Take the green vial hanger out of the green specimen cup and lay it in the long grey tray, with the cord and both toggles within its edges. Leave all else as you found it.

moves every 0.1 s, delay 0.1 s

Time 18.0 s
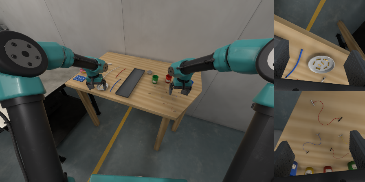C544 R567627375500600499400500505094 L431633394500600499400500505094

hold
R496501506502502499500
R490502515505505498500
R482503526509509496500
R475504536513512494500
R471504541514513494500
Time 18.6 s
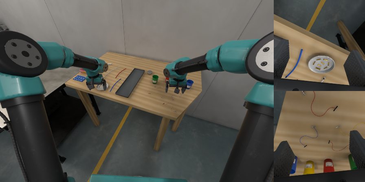C544 R562628383505600508401504515094 L431633394500600499400500505094

R469504543514513494500
R468505544515514494500
R468505543515514494500
R469506543515514493500
R471507543515514493500
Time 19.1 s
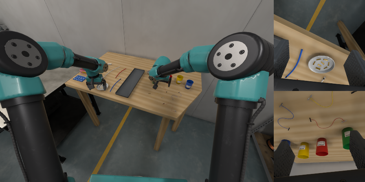C544 R546631406522593530409508541094 L431633394500600499400500505094

R473508543516515493500
R477510542517515493500
R483512538516514493500
R490512532515513493500
R496510524512511494500
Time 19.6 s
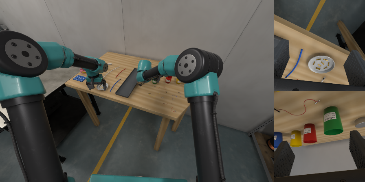C544 R534636428544578545425504566094 L431633394500600499400500505094

R500509516509508496500
R501506510506505498500
hold
hold
R500501500
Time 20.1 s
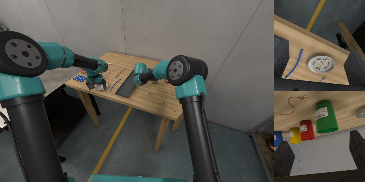C544 R533639434553570548433500574094 L431633394500600499400500505094

R499506504
R499513508
R501521513
R505524517
R511527518
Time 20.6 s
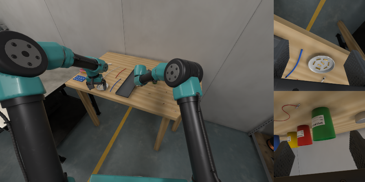C544 R533646438553570548433500574094 L431633394500600499400500505094

R515524517500500500491
R516522515
R515519513500500500485
R511515510
R508510508
